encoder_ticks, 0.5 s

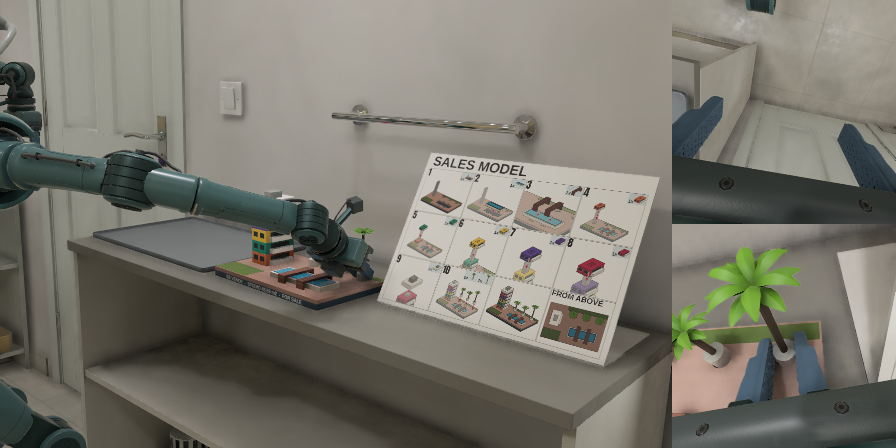R joints 88 76 -109 45 -23 41 -70, 547 -674 838, 80 10 -59, 12 -99 0, 19. L joints -15 125 34 126 -54 82 -131, 324 262 985, 0 0 -100, 0 100 0, 110. Torso joints 271. Base. Camera -482 -1540 1216, 72 66 -21, 68 -74 2
3047,2907,802,2563,1790,2510,1251,19,1878,3472,2440,3482,1438,2981,554,110,271,0,0,2048

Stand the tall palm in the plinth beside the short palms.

3045,2907,803,2566,1791,2507,1249,34,1877,3471,2440,3482,1438,2981,554,110,271,0,0,2048
